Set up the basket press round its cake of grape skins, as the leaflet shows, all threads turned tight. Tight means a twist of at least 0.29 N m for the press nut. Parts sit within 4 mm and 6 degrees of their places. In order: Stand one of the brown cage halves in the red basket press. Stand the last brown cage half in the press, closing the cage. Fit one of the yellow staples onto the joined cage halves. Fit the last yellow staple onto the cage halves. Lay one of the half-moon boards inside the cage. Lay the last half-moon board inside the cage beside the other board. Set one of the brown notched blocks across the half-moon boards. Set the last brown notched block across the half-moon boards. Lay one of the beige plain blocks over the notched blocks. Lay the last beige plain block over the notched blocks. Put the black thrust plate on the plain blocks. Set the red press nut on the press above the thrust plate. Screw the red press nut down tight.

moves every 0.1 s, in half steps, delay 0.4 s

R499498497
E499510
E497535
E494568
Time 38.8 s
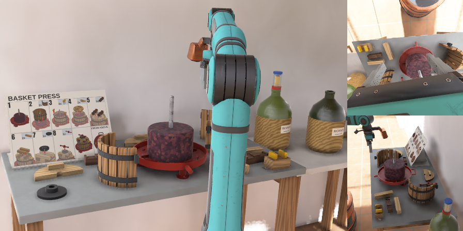C514 R538570636500600500417500444110

E491600
E490617
E490617
E492596
E494562
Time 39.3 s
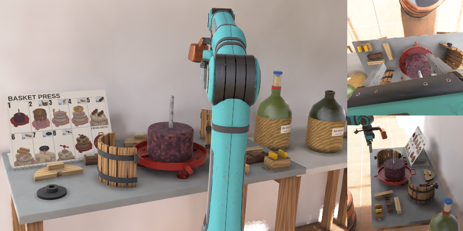C514 R538570636500600500417500444110

hold
hold
hold
hold
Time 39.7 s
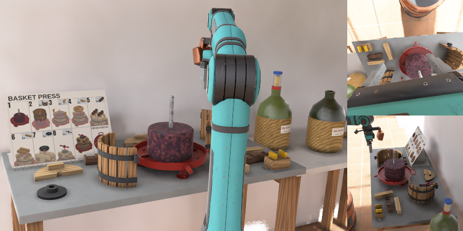C514 R538570636500600500417500444110

hold
hold
hold
B499494500
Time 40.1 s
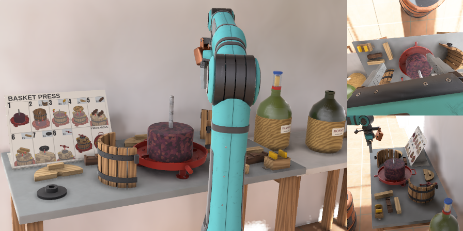C514 R538570636500600500417500444110

B497483500
B495470500
B493459500
B492450500
B491442500
B490436499
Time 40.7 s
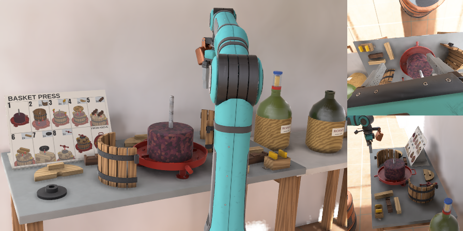C514 R542570637500600500417500444110

B489432499
B489432499
B489433500
B490437500
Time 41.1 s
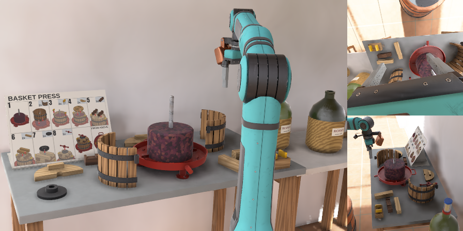C514 R561570646500600500417500444110

B491443500
B492452499
B494463499
B496474500
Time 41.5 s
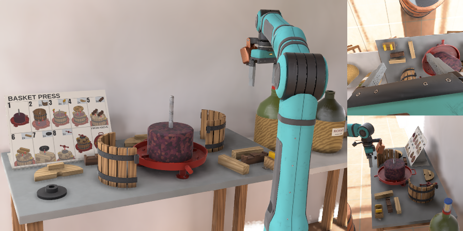C514 R587570658500600500417500444110

B498486500
hold
hold
hold
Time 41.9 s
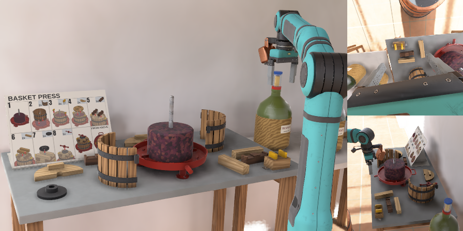C514 R606570666500600500417500444110

hold
hold
hold
R497500501502500501477
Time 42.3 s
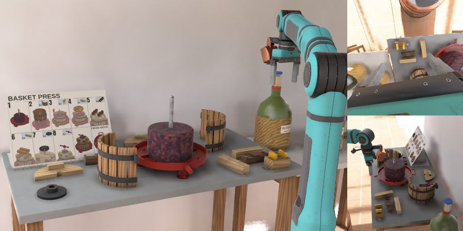C514 R606570667500600500417500444110

R486510517505504503500
R470522538512510508464
R451540566521516512500
R435556589528522516474
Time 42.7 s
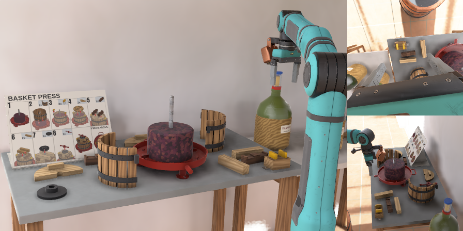C514 R607570667500600500417500444100

R426566605534526516500
R424572613536528518500
R421574616538530518500
R422574616541530517500
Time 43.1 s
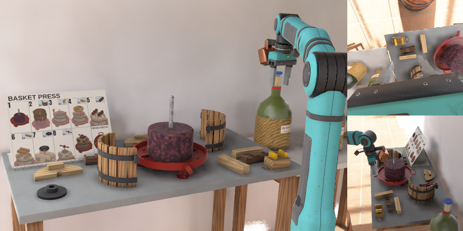C514 R602575674496600506414500449053

R421574616542530514500
R423574616543528512500
R423572617541528510500
R422570617541526510500
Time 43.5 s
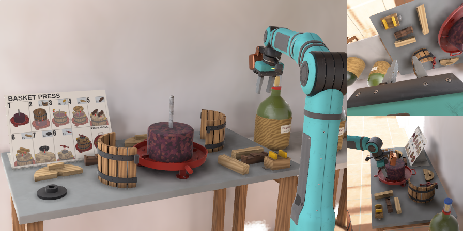C514 R590586691490596525407500462040

R419566616539526508500
R419564613538524506500
R424560608534522504500
R432558597530518504500
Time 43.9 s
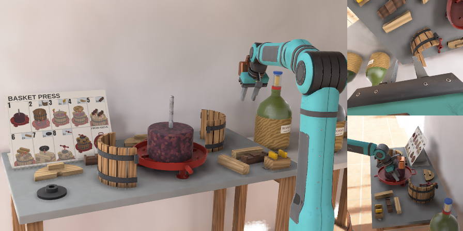C514 R579598710490588546403501477040

R449554579522512502500
R465546559516508501500
R480530535
hold
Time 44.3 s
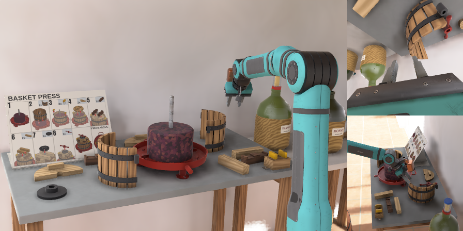C514 R567608727495578563400501490040

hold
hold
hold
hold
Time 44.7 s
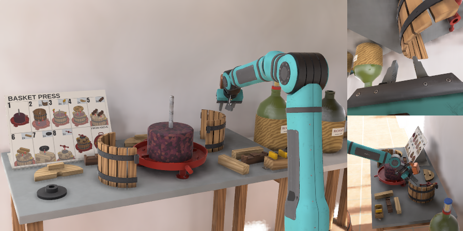C514 R561616737497572569400501495040

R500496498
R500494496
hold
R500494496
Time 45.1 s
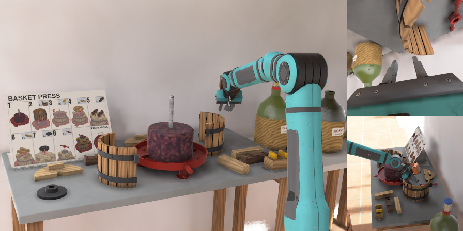C514 R561616737497572569400501495040

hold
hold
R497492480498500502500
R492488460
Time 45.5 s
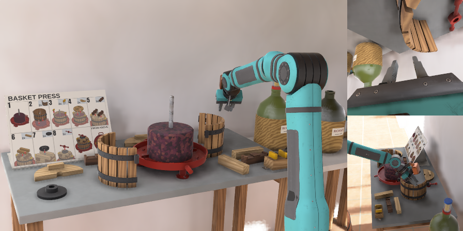C514 R561616737497572569400501495040

R489482435
R486478419498500500500
R486484419
R487490427
R490506449
R493516474
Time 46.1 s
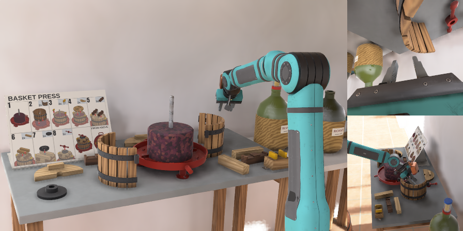C514 R560614733496572569400500495040

R495518488
hold
hold
hold
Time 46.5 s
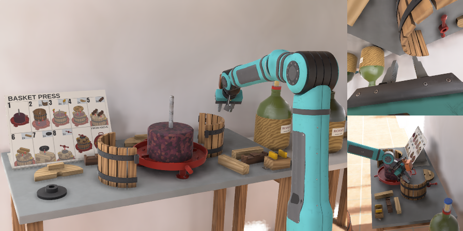C514 R558613722497573568400500495040

hold
R500512508500498500500
R499528518
R499546530
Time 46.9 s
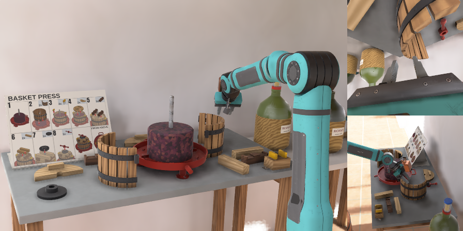C514 R558616720497573568400500495040

R498554534500498500500
R498554532
R498544526
R499528516
R499514508
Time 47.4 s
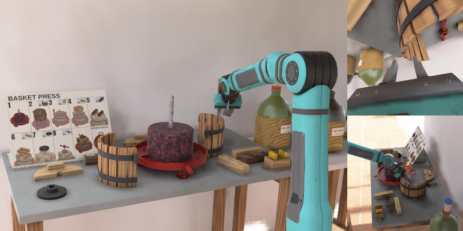C514 R558619723496573568400500494040

hold
R500498498500500500460
hold
hold
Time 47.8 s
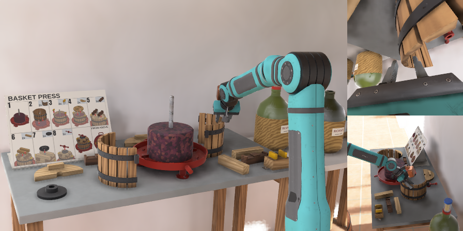C514 R557627728496573568400500494040

hold
hold
hold
R500472498
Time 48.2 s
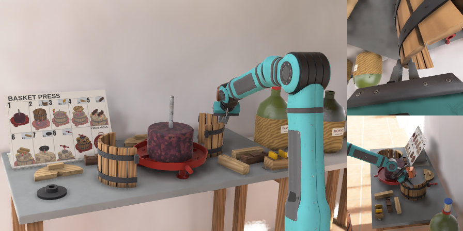C514 R557628728496573568400500494014

R498448500500496500500
R490426499500488500500
R480418501502476502500
R470422500502464502500
R460430501502456502500
R452440498502452502500
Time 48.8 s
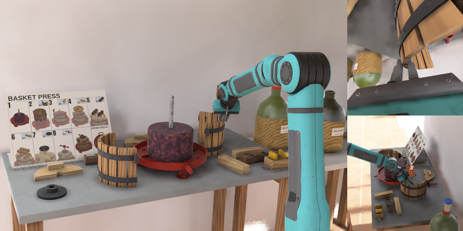C514 R557623728495574567400501492014

R446450496502448500500
R442458493502448501500
R438462489502446501500
R432468486501446503500
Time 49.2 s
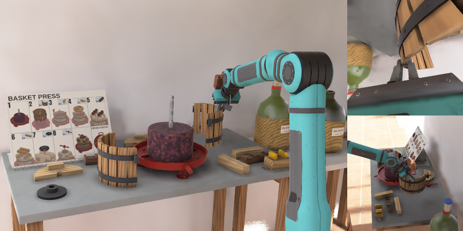C514 R553613728483574565403500474014

R427470483501446503500
R422474478501446503500
R417478474502448501500
R412484470500448500500
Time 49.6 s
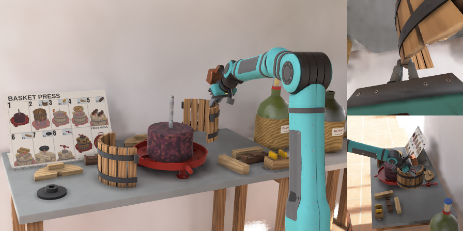C514 R544608728466574558414501448014

R410486468500448500500
R408488463498446501500
R407490462500446503500
R406492460499446503500
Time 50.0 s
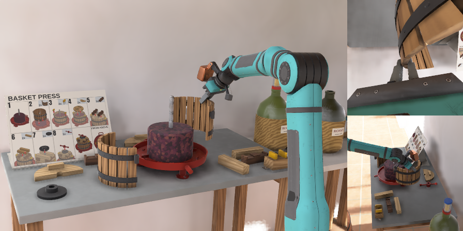C514 R532604725450573546432500426014

R408492459499446503500
R409494458498446501500
R410496456498446501500
R415494457500446500500
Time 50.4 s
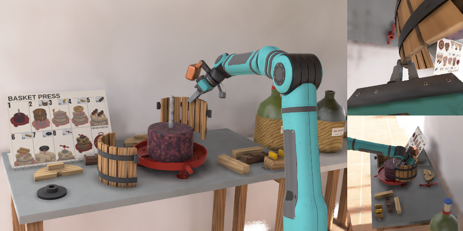C514 R518603720439573530456500410014

R417494456500448500500
R424494455500448500500
R427494454498448500500
R434498453498446500500
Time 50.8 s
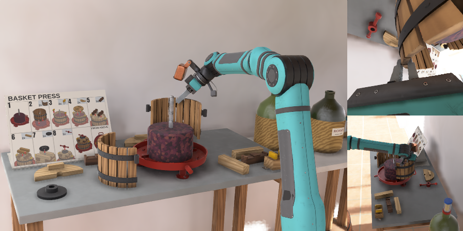C514 R504603714433573511484500401014

R442500453498448502500
R451504452498452502500
R462510450498458501500
R480518450498468499500
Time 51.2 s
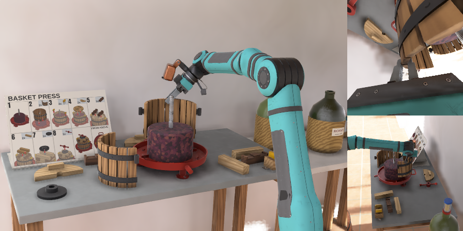C514 R492602707433574493512501401014

R492524452498476499500
R499518465
R503510479
hold
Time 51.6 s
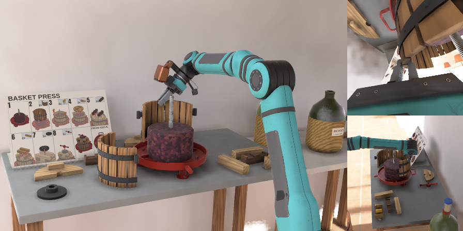C514 R484604700436573475537501407014

hold
hold
hold
R505502489
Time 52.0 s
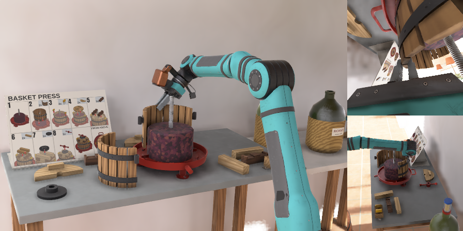C514 R484607695439573470544500410014

R509512482498500499500
R511524478
R510532485
R506534492
R504532497
R502520496
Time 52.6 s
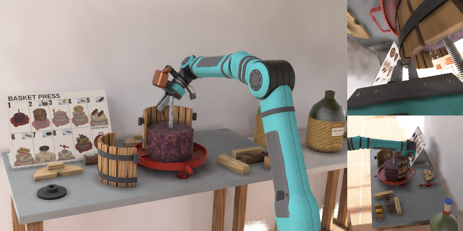C514 R484608694439573470544500410014

hold
hold
hold
hold
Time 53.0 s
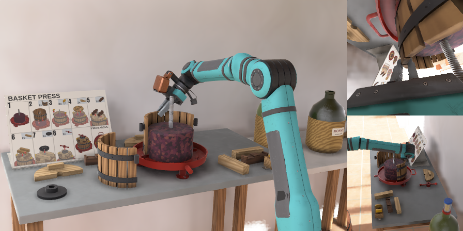C514 R485614693439573470544500410014

R499500497498502499512
hold
hold
R501498498500500500500
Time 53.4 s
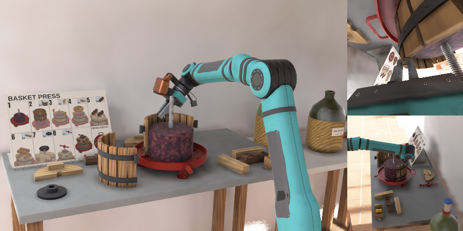C514 R485615693439573470544500410014

R503486499
R508466502
R506444501500502500505
R501428498500506500500
R482418487500514500504
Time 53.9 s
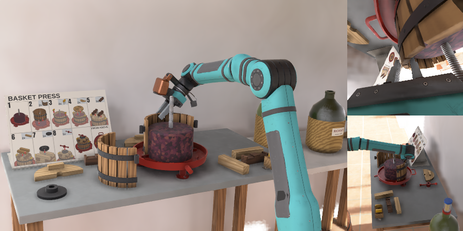C514 R485615693439573470543499410026

R456408471500524500500
R434406453502534501505
R417406440502542501500
R410414430502548501500
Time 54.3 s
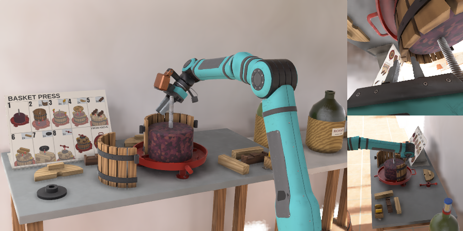C514 R486609693439573470543499409031

R410422422500550500500
R415434415500552500500
R421444409502552500500
R428456406502552500500
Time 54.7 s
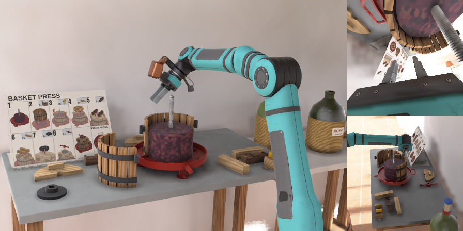C514 R478595688435574480528499404040

R437468399502550500500
R444480395502550502500
R450494393500550502500
R456506392500552502500
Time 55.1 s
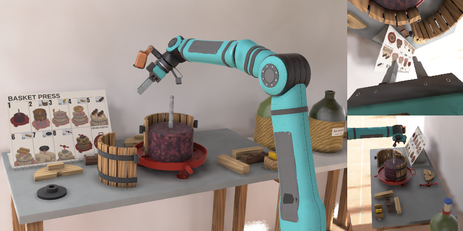C514 R463584674433574501498499400040

R463518392500552500500
R465528393500552500500
R467540397500550500500
R469550404501550502500
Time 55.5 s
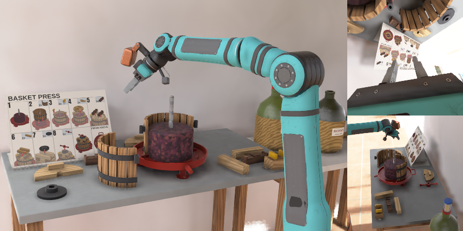C514 R454581658436574519471500404040

R470562411501550502500
R472572417501552502500
R470584424500552500500
R470592435500550500500
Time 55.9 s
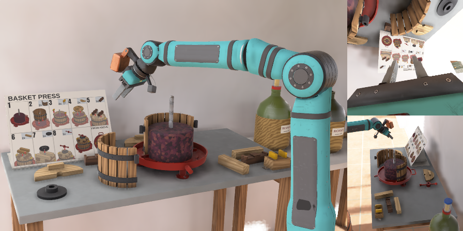C514 R448587642444574536446500416040

R470596447500544500500
R475590464500536500500
R480578483500526500500
R486556496500516500500
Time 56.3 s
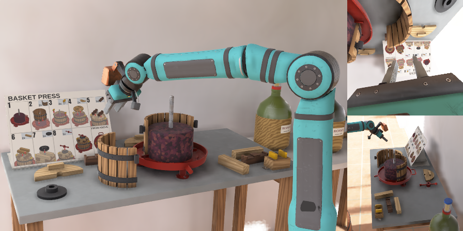C514 R444597630454574549427500431040

R493532500
hold
hold
hold
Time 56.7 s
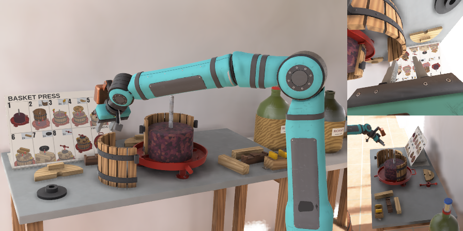C514 R439611624466574557414500448040

hold
hold
hold
R505496503
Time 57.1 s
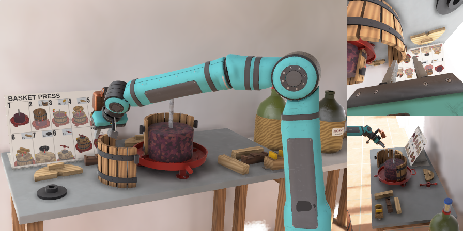C514 R438616624467574559413500451040

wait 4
R499512506
R496528516
R491546525
R488554530
R488552530
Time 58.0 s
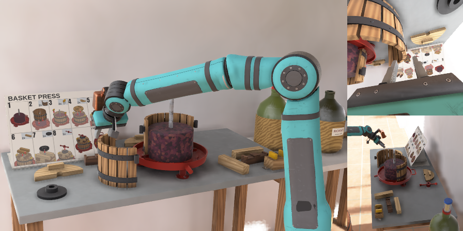C514 R438616624467574559413500451040

R488546525
R493528517
R498514508
hold
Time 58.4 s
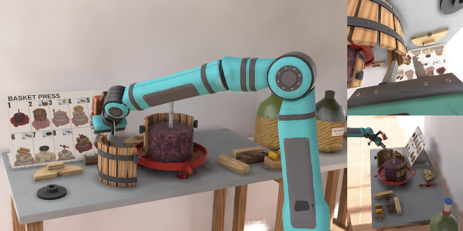C514 R436623628467574558413500451040

R503498499500500500460
hold
hold
hold
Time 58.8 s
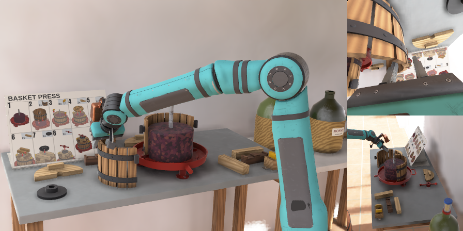C514 R435628630468574558413500451040

hold
hold
R503476499
R505452498
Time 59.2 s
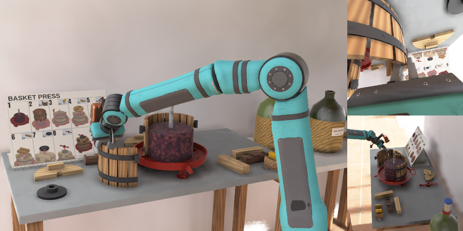C514 R435628630468574558413500451014

R519426495500492500500
R537412486500482500500
R560406479502468501500
R576406474502460501500
R590416473503454499500
R594426475503452500500
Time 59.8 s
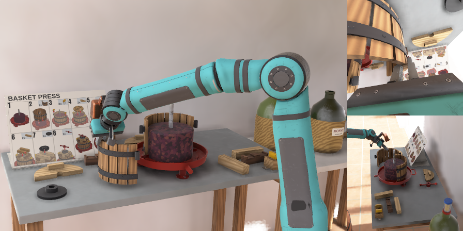C514 R435623630467575558413500451014

R595436478503450500500
R596442482501450499500
R597450488501450499500
R598456492502450499500
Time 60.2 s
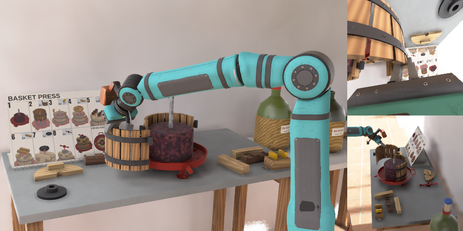C514 R445610627456575550424499435014

R597462497502450499500
R597466499502448499500
R596470504502448499500
R594476507503448501500
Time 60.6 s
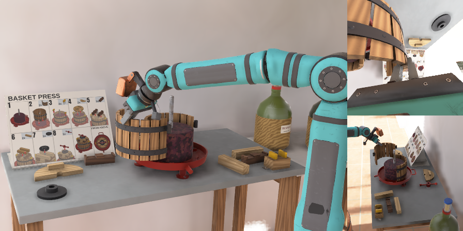C514 R461601624444575535447499415014

R594480511503450501500
R595484515502450501500
R595490519502450500500
R595494523502450500500
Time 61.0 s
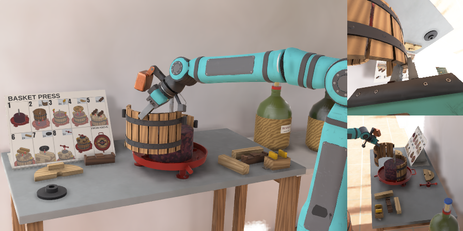C514 R474597624437575520469499405014

R593502530502450498500
R591508536500450498500
R584518544500450498500
R575528550500454500500
